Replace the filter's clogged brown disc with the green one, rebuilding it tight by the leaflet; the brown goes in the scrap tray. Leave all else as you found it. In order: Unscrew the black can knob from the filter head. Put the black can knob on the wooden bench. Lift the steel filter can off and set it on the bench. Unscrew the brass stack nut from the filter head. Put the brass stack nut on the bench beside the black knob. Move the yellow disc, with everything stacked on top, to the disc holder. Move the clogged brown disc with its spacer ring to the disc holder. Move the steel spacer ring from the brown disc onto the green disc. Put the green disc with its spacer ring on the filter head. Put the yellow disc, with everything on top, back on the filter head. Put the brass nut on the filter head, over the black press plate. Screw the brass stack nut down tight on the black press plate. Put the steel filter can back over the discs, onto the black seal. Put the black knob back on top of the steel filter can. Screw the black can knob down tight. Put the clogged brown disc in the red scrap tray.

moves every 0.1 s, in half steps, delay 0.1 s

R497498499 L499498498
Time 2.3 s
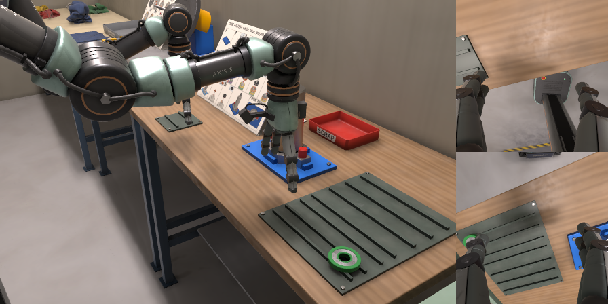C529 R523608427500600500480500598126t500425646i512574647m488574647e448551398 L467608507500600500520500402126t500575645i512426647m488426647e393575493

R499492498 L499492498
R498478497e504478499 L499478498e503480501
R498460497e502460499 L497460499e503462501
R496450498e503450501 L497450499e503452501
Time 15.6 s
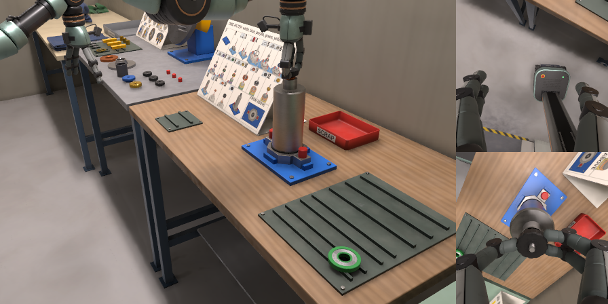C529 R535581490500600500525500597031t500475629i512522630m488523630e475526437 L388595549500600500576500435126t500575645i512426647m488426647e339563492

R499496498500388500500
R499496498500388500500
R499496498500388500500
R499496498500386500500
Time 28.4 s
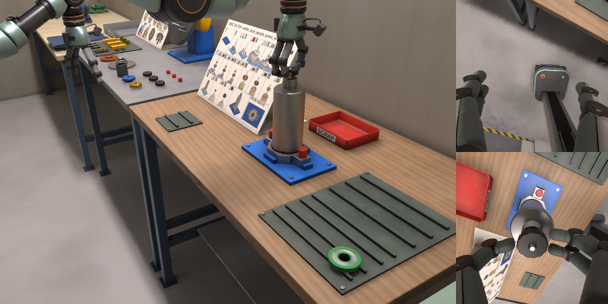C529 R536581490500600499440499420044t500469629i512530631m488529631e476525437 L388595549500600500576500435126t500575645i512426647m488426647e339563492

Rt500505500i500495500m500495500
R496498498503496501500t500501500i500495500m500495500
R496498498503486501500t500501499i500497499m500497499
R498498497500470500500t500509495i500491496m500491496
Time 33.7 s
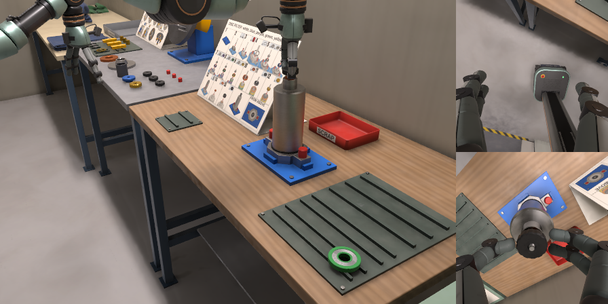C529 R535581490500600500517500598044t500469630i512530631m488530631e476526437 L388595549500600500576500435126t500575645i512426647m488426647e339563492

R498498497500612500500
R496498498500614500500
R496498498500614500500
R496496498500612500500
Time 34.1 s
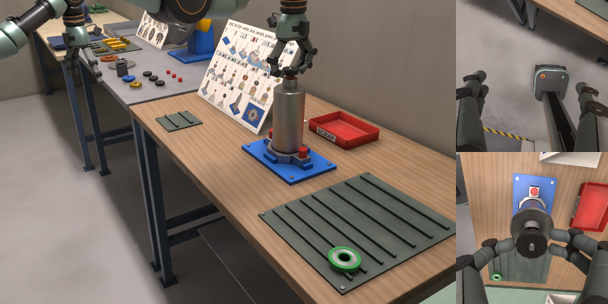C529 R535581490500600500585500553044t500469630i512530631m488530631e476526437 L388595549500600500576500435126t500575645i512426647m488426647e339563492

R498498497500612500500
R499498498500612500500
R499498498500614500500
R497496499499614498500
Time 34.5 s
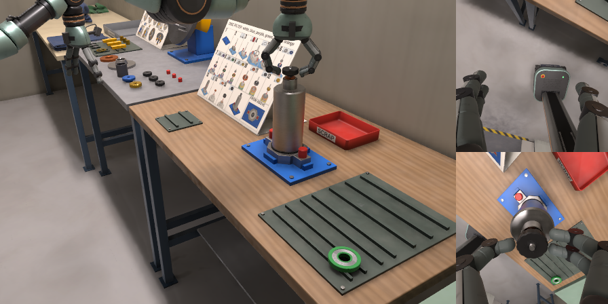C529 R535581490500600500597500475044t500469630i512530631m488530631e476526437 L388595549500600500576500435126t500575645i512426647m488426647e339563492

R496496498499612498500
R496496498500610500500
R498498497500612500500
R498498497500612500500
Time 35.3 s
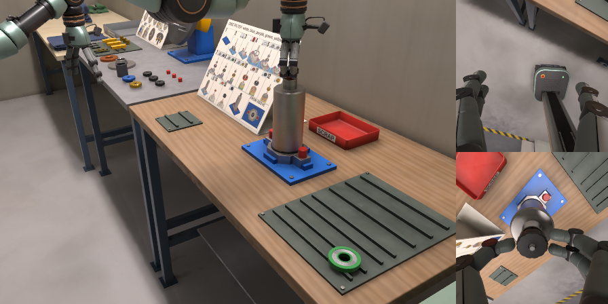C529 R536581490500600500467500406044t500469630i512530631m488530631e476526437 L388595549500600500576500435126t500575645i512426647m488426647e339563492

R496496498500526500500
hold
R499498498
hold
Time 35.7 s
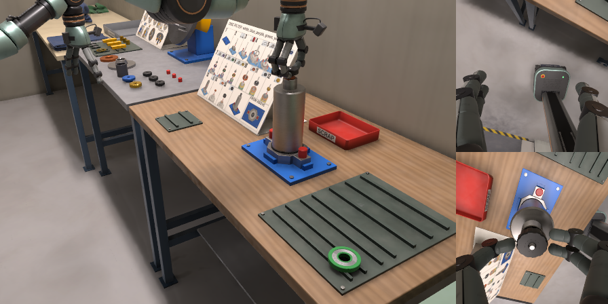C529 R535580490500600500440500420044t500469630i512530631m488530631e476526437 L388595549500600500576500435126t500575645i512426647m488426647e339563492

hold
Rt500505500i500495500m500495500
R496498498t500506500
Ri500495500m500495500
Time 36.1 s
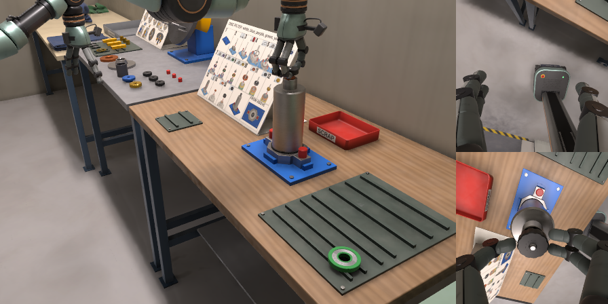C529 R536581490500600500440500420039t500472630i512528631m488528631e476525437 L388595549500600500576500435126t500575645i512426647m488426647e339563492

R496498498499496498500t500503500i500495500m500495500
R496498498499486498500t500501499i500497499m500497499
R496498498500470500500t500509495i500491496m500491496
R498498497501436502500t500516491i500486493m500486493
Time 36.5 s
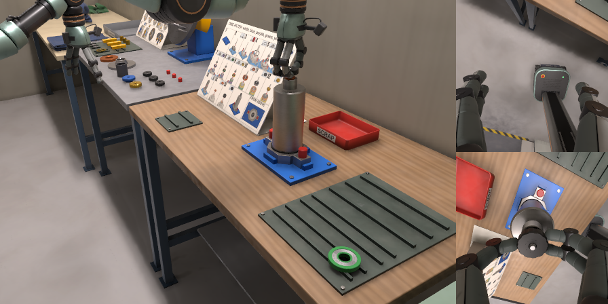C529 R535581490500600500446500416033t500474630i512524631m488524631e476526437 L388595549500600500576500435126t500575645i512426647m488426647e339563492

R498496497500404500500t500518491i500485493m500486493
R498494497502392499500t500518491i500484493m500485493
R498494497502388499500t500517492i500485494m500485494
R498494497500388500500t500516492m500486494
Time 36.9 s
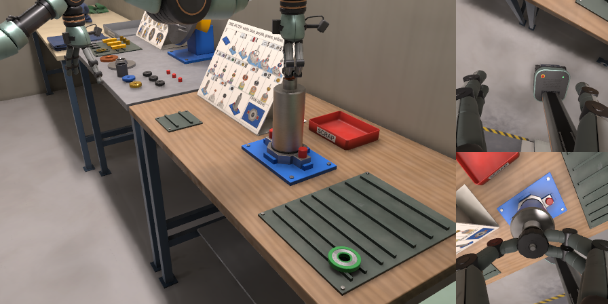C529 R535581490500600500512500401030t500476629i512523630m488522630e475526437 L388595549500600500576500435126t500575645i512426647m488426647e339563492

R498494497500388500500t500515493i500487495m500487495
R499496498500388500500t500514493i500488495m500488495
R499496498500386500500t500513494m500489496
R499496498500388500500t500512494i500489496m500490496
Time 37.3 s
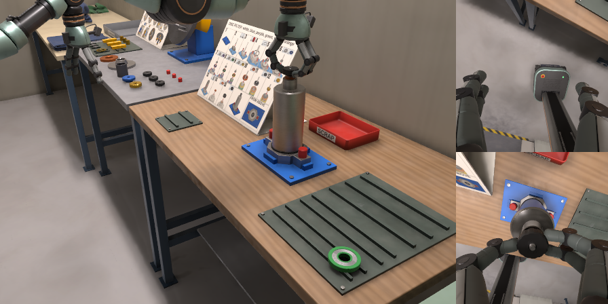C529 R535581490500600500580500440030t500476629i512523630m488522630e476526437 L388595549500600500576500435126t500575645i512426647m488426647e339563492

R499496498501386502500t500511495i500490496
R499496498501386502500
R497496499502388499500t500511495m500491496
R497496499502388499500i500491496
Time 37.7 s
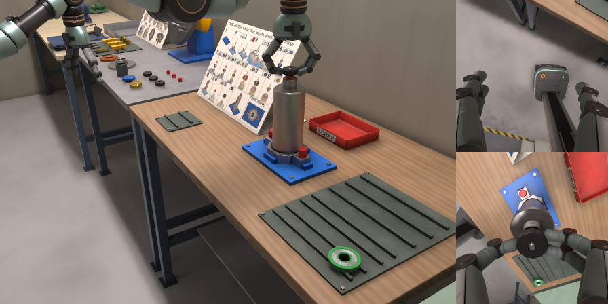C529 R535581490500600500598500519030t500475629i512523630m488522630e476525437 L388595549500600500576500435126t500575645i512426647m488426647e339563492

R497496499500386500500
R497496499500386500500t500510496i500491497m500492497
R497496499500386500500
R497496499500388500500
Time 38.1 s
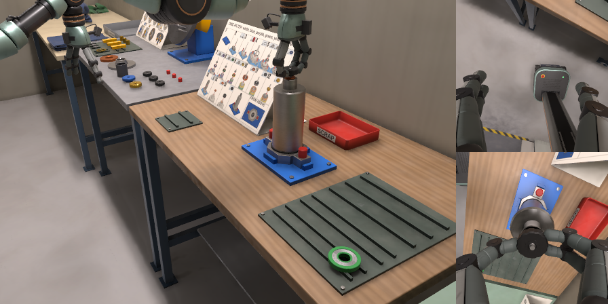C529 R536581490500600500552500586031t500475629i512523630m488522630e476526437 L388595549500600500576500435126t500575645i512426647m488426647e339563492

R497496499500390500500
R497496499500388500500
R496496498500388500500
R496496498500386500500
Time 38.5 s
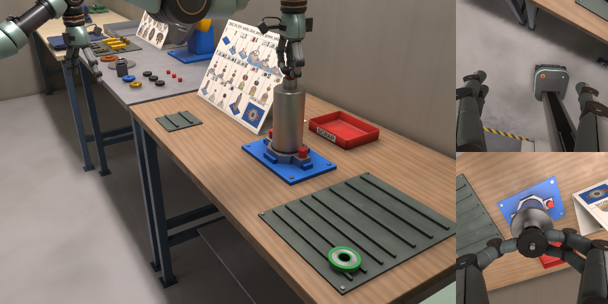C529 R536580490500600500474500596031t500475629i512523631m488522630e476526437 L388595549500600500576500435126t500575645i512426647m488426647e339563492

R496496498500386500500
R496496498500386500500
R496496498500386500500
R496496498500388500500
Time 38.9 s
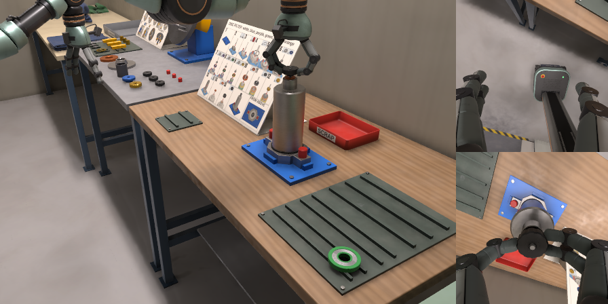C529 R536580490500600500411500546031t500475629i512523631m488522631e476526437 L388595549500600500576500435126t500575645i512426647m488426647e339563492

R496496498500386500500
R496496498500386500500
R496496498500394500500
R496496498502432499500
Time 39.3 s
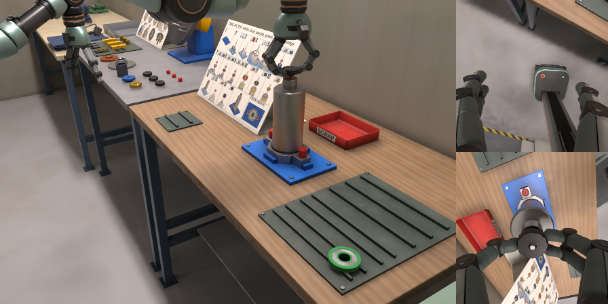C529 R536580490500600500406500466031t500475629i512523631m488522631e476526437 L388595549500600500576500435126t500575645i512426647m488426647e339563492

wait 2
R496496498500500500500
Rt500507497i500494498m500494498
Rt500503499i500498499m500498499
R496496498500504500500t500499500i500501500m500501500
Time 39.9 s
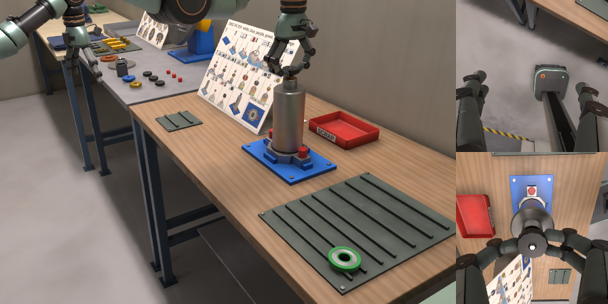C529 R535580490500600500415500448031t500475629i512523631m488522631e476526437 L388595549500600500576500435126t500575645i512426647m488426647e339563492

R498498497500514500500t500498500i500502500m500502500
R498498497500528500500t500497500i500503500m500503500
R498498497500560500500t500496500i500504500m500504500
R496498498500588500500t500495500i500505500m500506500
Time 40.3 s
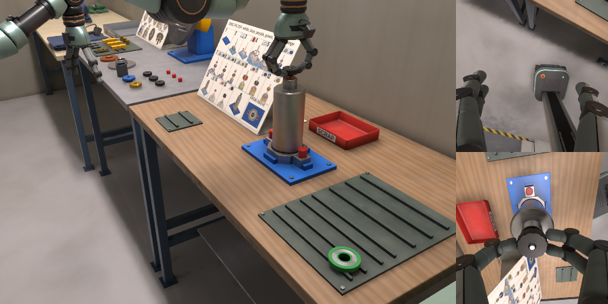C529 R535580490500600500408500462037t500472630i512526631m488525631e476526437 L388595549500600500576500435126t500575645i512426647m488426647e339563492

R496498498500602500500t500497500m500504500
R496498498500606500500t500499500
R498496497500606500500
R498496497500604500500t500501500
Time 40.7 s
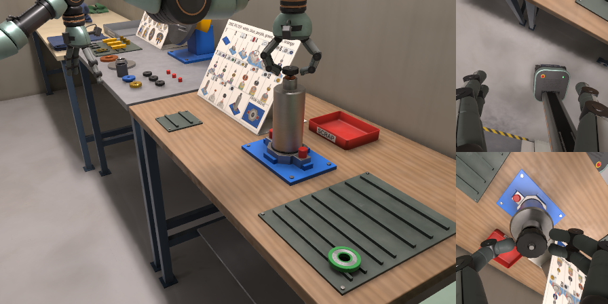C529 R535580490500600500406500535045t500468630i512530631m488530631e476526437 L388595549500600500576500435126t500575645i512426647m488426647e339563492

R498498497500604500500
R496498498500606500500
R496498498500604500500
R497496499500606500500
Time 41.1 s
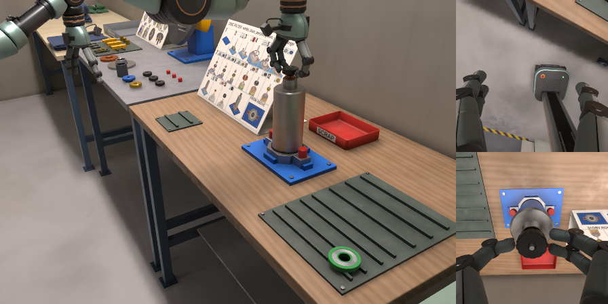C529 R535580490500600500457500590044t500469630i512530631m488530631e476526437 L388595549500600500576500435126t500575645i512426647m488426647e339563492

R499496498500606500500
R498496497500606500500
R498498497500606500500
R496498498500606500500
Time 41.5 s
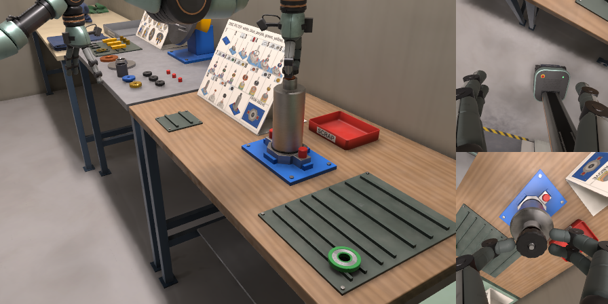C529 R535580490500600500532500595044t500469630i512530631m488530631e476526437 L388595549500600500576500435126t500575645i512426647m488426647e339563492

R496498498500606500500
R496498498500606500500
R498498497500604500500
R499498498500598500500
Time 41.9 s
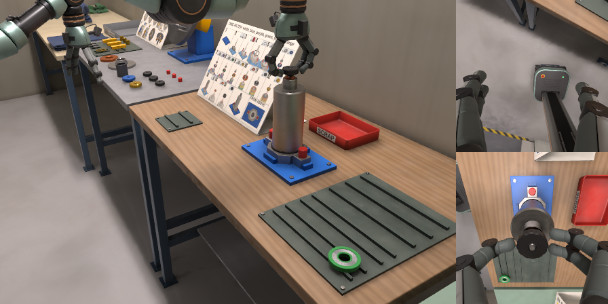C529 R535580490500600500590500545044t500469630i512530631m488530631e476526437 L388595549500600500576500435126t500575645i512426647m488426647e339563492

R499498498500562500500
R496496498
hold
hold
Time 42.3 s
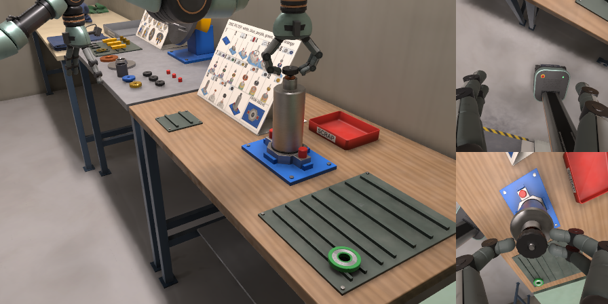C529 R535580490500600500600500509044t500469630i512530631m488530631e476526437 L388595549500600500576500435126t500575645i512426647m488426647e339563492

Rt500505500i500495500m500495500
Rt500506500
Ri500494500m500495500
R499498498500496500500t500503500i500494500m500495500
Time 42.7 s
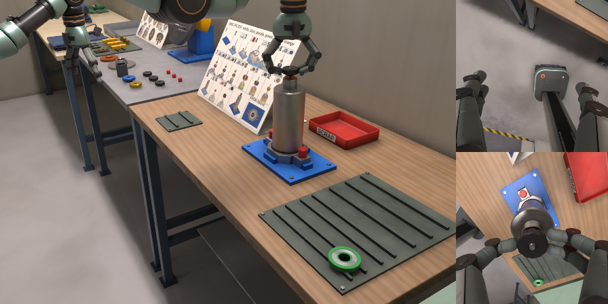C529 R535580490500600500600500509036t500473630i512526631m488526631e476526437 L388595549500600500576500435126t500575645i512426647m488426647e339563492

R499498498500486500500t500501499i500497499m500497499
R498498497500472500500t500509495i500492496m500491496
R498498497502442499500t500516491i500487493m500486493
R498498497502412499500t500518490i500486492m500485492
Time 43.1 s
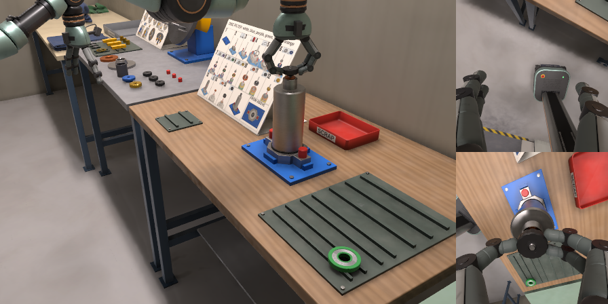C529 R535580490500600500597501525031t500475629i512523630m488523630e476525437 L388595549500600500576500435126t500575645i512426647m488426647e339563492

R498496497500396500500t500518491i500485493m500484493
R499494498500394500500t500517492i500486494m500485494
R499494498500394500500t500516493i500487495
R499496498500394500500t500514494i500488496m500487495
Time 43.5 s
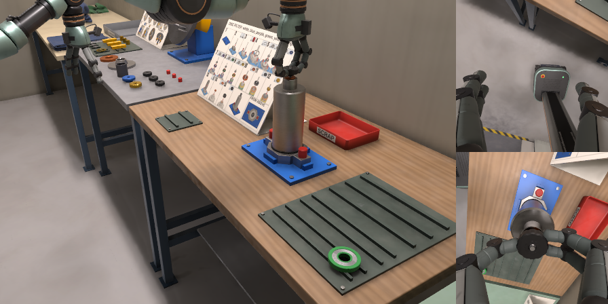C529 R535581490500600500555500583030t500476628i512522630m488523630e476526437 L388595549500600500576500435126t500575645i512426647m488426647e339563492

R497496499500394500500i500489496m500488495
R497496499502392499500t500513494
R497496499500394500500i500490496m500489496
R497496499500394500500t500512495i500491496
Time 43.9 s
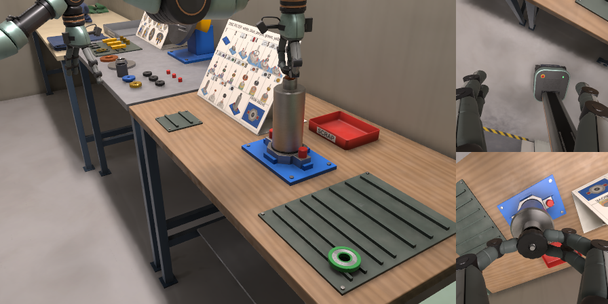C529 R535580490500600500482500598030t500475629i512522630m488523630e476526437 L388595549500600500576500435126t500575645i512426647m488426647e339563492

R497496499500392500500t500511495m500490496
R497496499500394500500i500491497
R497496499500396500500t500510496i500492497
R497496499500396500500
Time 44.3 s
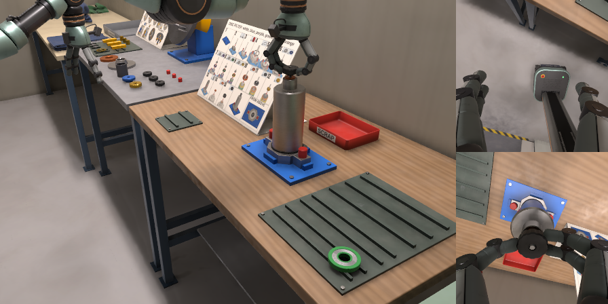C529 R536580490500600500418500557030t500475629i512522630m488523630e476526437 L388595549500600500576500435126t500575645i512426647m488426647e339563492

R497496499500394500500
R497496499500394500500
R496494498500394500500
R496494498500402500500
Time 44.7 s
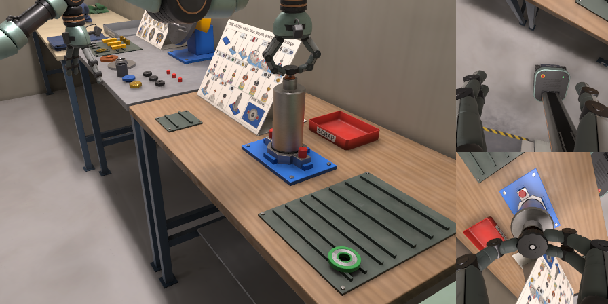C529 R536580490500600500402500482031t500475629i512522630m488523630e476526437 L388595549500600500576500435126t500575645i512426647m488426647e339563492

R496496498500438500500
hold
hold
hold
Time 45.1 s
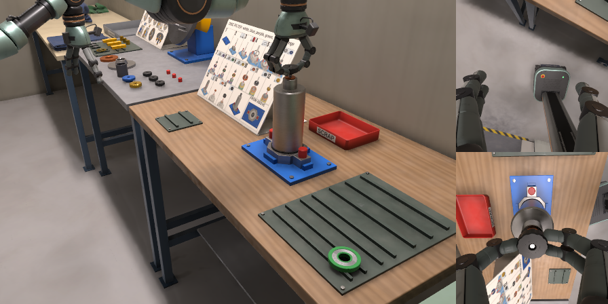C529 R536580490500600500415500448031t500475629i512522630m488523630e476526437 L388595549500600500576500435126t500575645i512426647m488426647e339563492

R496486498
R496474498
R492462496
R487460487502502496500
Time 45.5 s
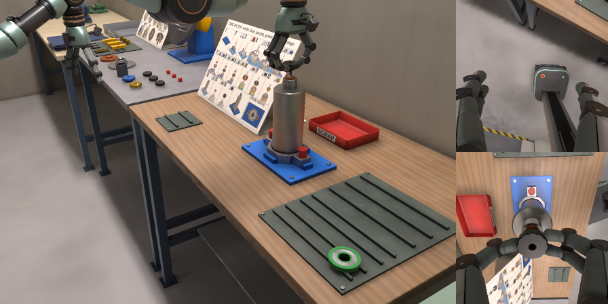C529 R535576490500600500414500448031t500475629i512522630m488523630e476526437 L388595549500600500576500435126t500575645i512426647m488426647e339563492

R475472474505508494500
R463490460507512493500
R452504448510516490500
R444514439511520488500
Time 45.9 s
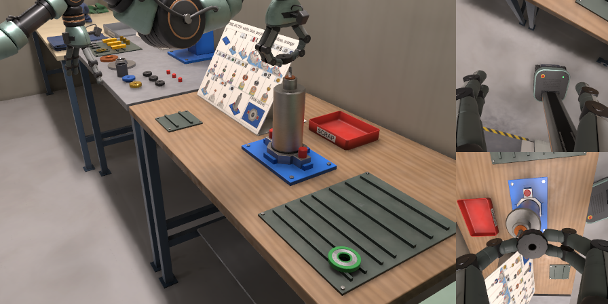C529 R530572484505600504412507454031t500475629i512522630m488523630e473535430 L388595549500600500576500435126t500575645i512426647m488426647e339563492

R439524435510522490500
R439540435510524493500
R441560439508526497500
R451574449504526502500
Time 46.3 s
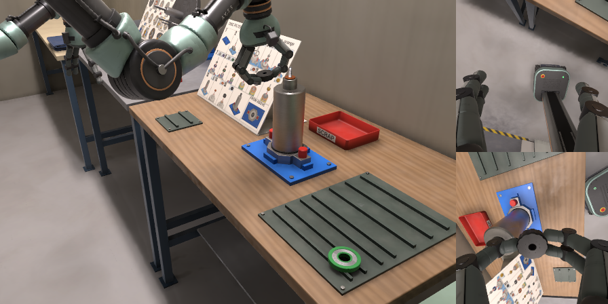C529 R517579471514598510406516470031t500475629i512522630m488523630e463552412 L388595548500600500576500435126t500575645i512426647m488426647e339563492

R460584459500524507500
R469592468496522512500
R475596474493522515500
R476596475492522513500
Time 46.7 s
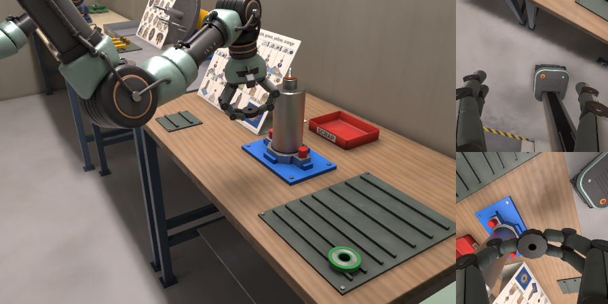C529 R509598463509599507401510487031t500475629i512522630m488523630e454558400 L388595549500600500576500435126t500575645i512426647m488426647e339563492

R476598475493522512500
R479598476494518509500
R483598482496514508500
R488594489496510505500
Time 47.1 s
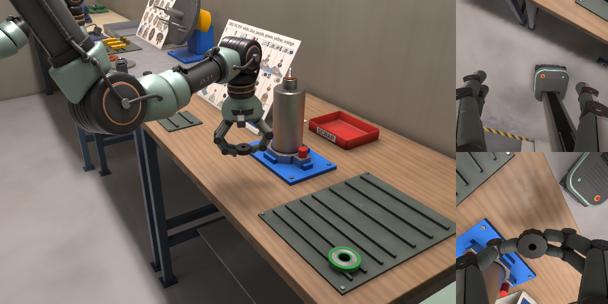C529 R505620458502600501400502502031t500475629i512522630m488523630e450560399 L388595549500600500576500435126t500575645i512426647m488426647e339563492

R493584493497506502500
R495564496
R499542498
R499526498
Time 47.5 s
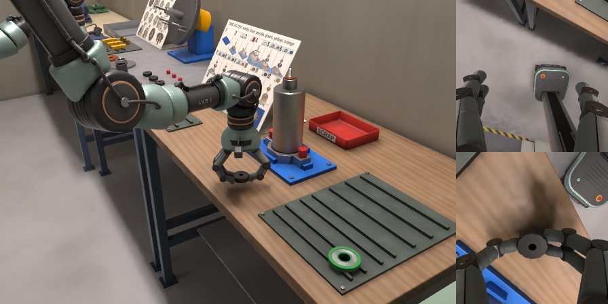C529 R504637457499600499400500506031t500475629i512522630m488523630e448561402 L388595549500600500576500435126t500575645i512426647m488426647e339563492

R499512498
hold
hold
R497498499
hold
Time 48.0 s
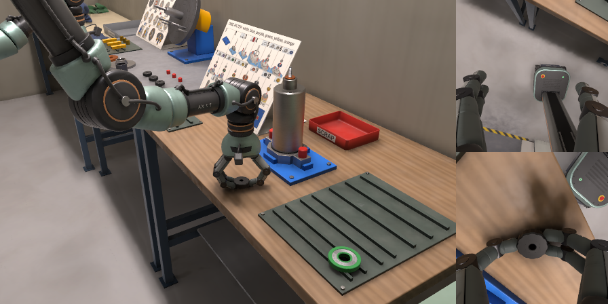C529 R504639457500600500400500505031t500475629i512522630m488523630e449560403 L388595549500600500576500435126t500575645i512426647m488426647e339563492

hold
Rt500508497i500494498m500492497
Rt500503499i500497499m500497499
Rt500499500i500501500m500501500
R499496498t500498500i500502500m500502500
R499486498t500497500i500503500m500503500
R499470498t500496500i500504500m500504500
R499444498502502499500t500491503i500512505m500511505
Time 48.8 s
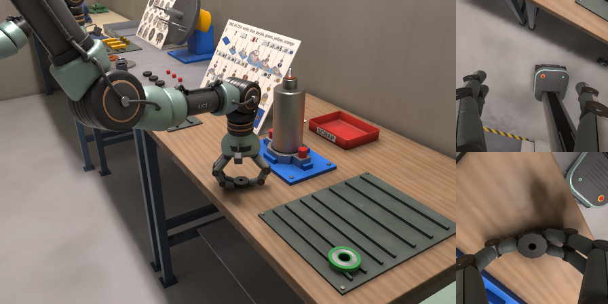C529 R504638457500600500400500505036t500472629i512525631m488525631e448561403 L388595549500600500576500435126t500575645i512426647m488426647e339563492

R502424499503506501500t500489511i500519516m500518516
R506418501507518500500t500478515i500524514m500523514
R509426503514532503500t500475512i500524509m500523509
R517444508523552506500m500516502
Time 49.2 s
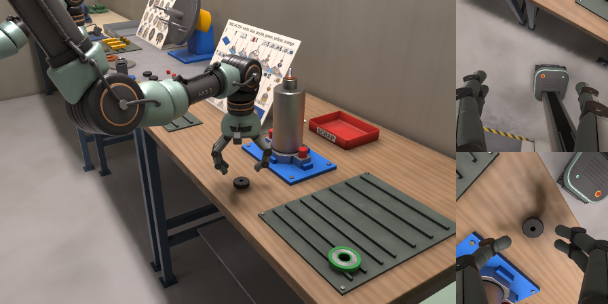C529 R504624457500600502401500511069t500459640i512544644m488544644e449561398 L388595549500600500576500435126t500575645i512426647m488426647e339563492

R522462511532570507500t500490501
R525474512535578512500
R525478512537578518500m500501500
R525478512537576523500
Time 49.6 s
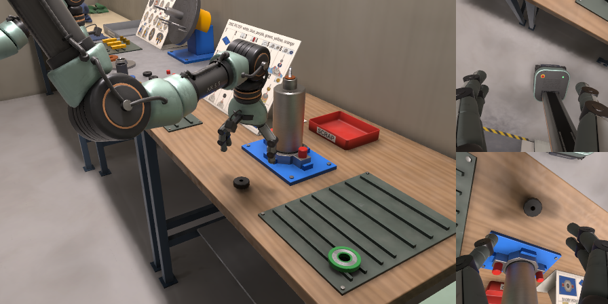C529 R509615460501597523417488554103t500439646i512559647m488560646e454559388 L388595549500600500576500435126t500575645i512426647m488426647e339563492

R525478512538576527500
R525478512537572533500
R525478512538568537500
R526478514538568542500
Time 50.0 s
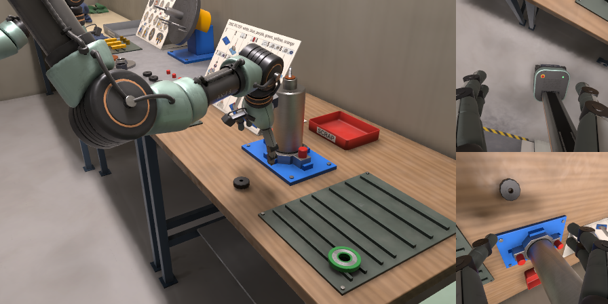C529 R515611464502588547461457581104t500439645i512559647m488560646e458555379 L388595549500600500576500435126t500575645i512426647m488426647e339563492

R525480512539566546500
R525480512538562552500
R523480513537556554500
R525478515538554556500
